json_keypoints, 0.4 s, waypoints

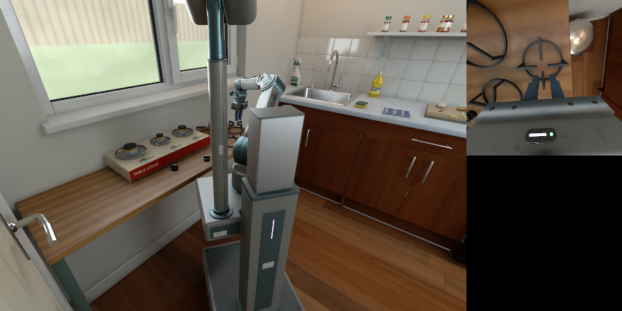R 684 -135 96, 8 5 -100, 51 -86 0, 22. Base. Camera -701 274 605, 85 -23 -48, -26 -97 0
{"arm": {"points": [674.0, -140.9, 215.6, 673.2, -116.4, 96.3, 694.7, -152.9, 96.1]}, "base": [0.0, 0.0, 0.000]}

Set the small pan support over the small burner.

{"arm": {"points": [667.5, -140.5, 180.5, 666.6, -116.0, 61.1, 688.1, -152.5, 61.0]}, "base": [0.1, 0.0, 0.000]}
